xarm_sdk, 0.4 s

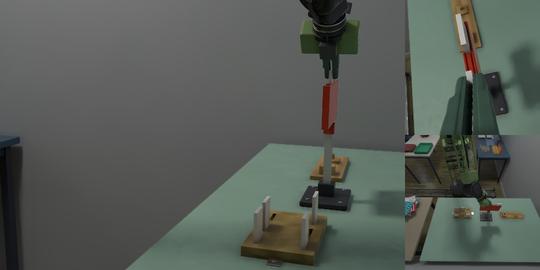R 1061 147 276, 19 62 -76, 95 -30 0, 4. Base. Camera 825 -1015 365, -4 98 -18, 100 4 0
arm.set_servo_cartesian([1060.7, 147.1, 276.1, -179.8, -40.7, 72.6])
arm.set_gripper_position(37)
base.move(0.0, 0.0, 0.0)

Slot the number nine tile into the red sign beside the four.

arm.set_servo_cartesian([1061.0, 147.3, 274.3, -179.9, -40.7, 72.5])
arm.set_gripper_position(0)
